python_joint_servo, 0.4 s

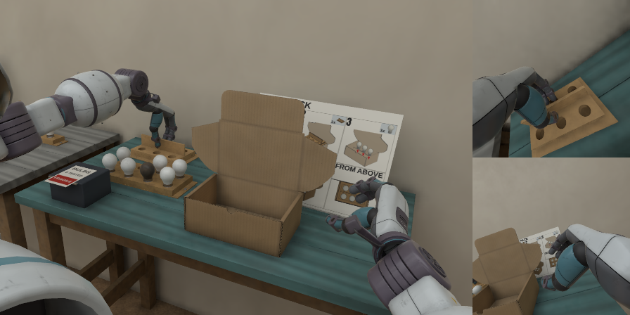R joints 54 73 -20 122 26 -17 101, 759 -293 171, 52 74 -42, 83 -32 47, 60, tips 21 18 153, 30 98 155, 6 98 154. L joints 120 29 -66 30 70 -59 -1, 1087 439 57, 0 0 -100, -100 0 0, 26, tips 21 -35 153, 33 -81 154, 9 -82 154. Torso joints 274. Base. Camera 23 -446 561, 81 45 -38, 49 -87 3
right.servo_j([0.943, 1.272, -0.341, 2.127, 0.446, -0.289, 1.757])
right.gripper.move(0.060)
right.move_thumb(0.021, 0.018, 0.153)
right.move_index(0.030, 0.098, 0.155)
right.move_middle(0.006, 0.098, 0.154)
left.servo_j([2.100, 0.513, -1.156, 0.530, 1.226, -1.029, -0.020])
left.gripper.move(0.026)
left.move_thumb(0.021, -0.035, 0.153)
left.move_index(0.033, -0.081, 0.154)
left.move_middle(0.009, -0.082, 0.154)
torso.move(0.274)
base.move(0.000, 0.000, 0.000)

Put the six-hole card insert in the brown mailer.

right.servo_j([0.944, 1.272, -0.343, 2.126, 0.446, -0.289, 1.756])
right.move_thumb(0.022, 0.017, 0.153)
left.servo_j([2.094, 0.513, -1.153, 0.531, 1.224, -1.022, -0.019])
left.gripper.move(0.024)
left.move_thumb(0.021, -0.037, 0.153)
left.move_index(0.034, -0.080, 0.155)
left.move_middle(0.009, -0.080, 0.154)
